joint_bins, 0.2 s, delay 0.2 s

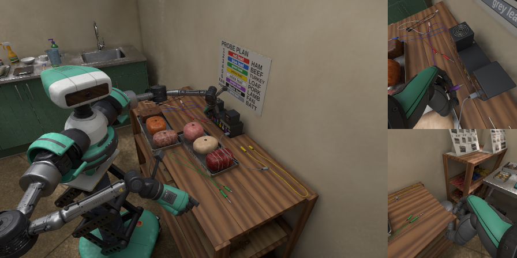R joints 107 75 -90 117 75 -54 82, 538 -213 239, 18 56 -81, 94 -35 -3, 11, tips 18 28 106, 18 66 107, 6 44 74, -10 40 66, -21 39 60. L joints 78 61 -61 78 56 -105 147, 557 489 137, 45 -6 -89, 60 -72 35, 1, tips 19 -35 106, 19 -56 108, 7 -45 63, -10 -43 56, -22 -42 51. Torso joints 265. Base. Camera 673 -717 905, -18 80 -57, 98 21 0

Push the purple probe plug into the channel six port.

128 128 128 128 128 128 128 30 128 128 128 128 128 128 128 128 128 128 128 128 128 128 128 117 125 127 125 127 138 134 2 128 128 128 128 128 128 128 128 128 128 128 128 128 128 128 128 128 128 128
